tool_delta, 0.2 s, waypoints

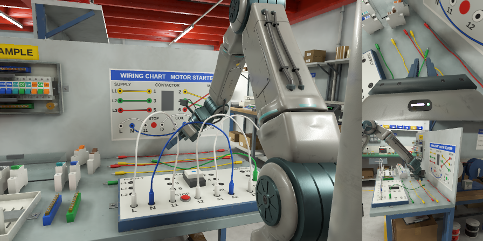R -37 211 802, -72 67 17, 24 1 97, 19. Base. Camera 292, 0 14 99, 100 -2 0

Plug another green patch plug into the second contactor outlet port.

R507500522479508517500 B501500500
